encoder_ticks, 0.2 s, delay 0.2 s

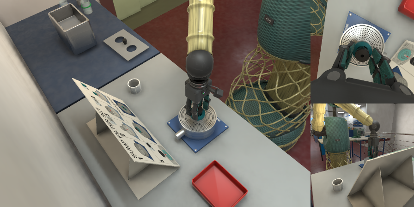R joints 129 -12 47 85 -35 -55 129, 691 265 120, 0 1 -100, 92 39 1, 50. Torso joints 570. Camera 958 750 875, -14 -60 -79, -93 36 -11
3519,1916,2579,3012,1646,1419,3515,50,570

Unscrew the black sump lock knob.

3551,1883,2532,3011,1728,1443,3728,50,571
